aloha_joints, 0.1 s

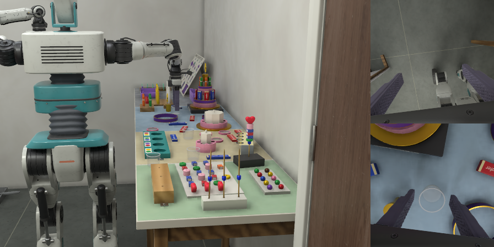R joints 90 53 -116 49 -73 71 -96, 534 -531 40, 0 -1 -100, -100 0 0, 76. L joints 120 42 -95 105 -65 98 -115, 406 172 312, 0 0 -100, 0 -100 0, 128. Torso joints 374. Base. Camera -1892 -262 556, 96 -13 -24, -13 -99 0
[2.091, 0.725, -1.660, 1.841, -1.126, 1.713, -2.009, 1.00, 1.575, 0.922, -2.019, 0.863, -1.280, 1.236, -1.680, 0.59, 0.374, 0.000, 0.000, 0.000]

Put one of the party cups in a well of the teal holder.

[2.091, 0.725, -1.660, 1.841, -1.126, 1.713, -2.009, 1.00, 1.575, 0.922, -2.019, 0.863, -1.280, 1.237, -1.680, 0.37, 0.374, 0.000, 0.000, 0.000]
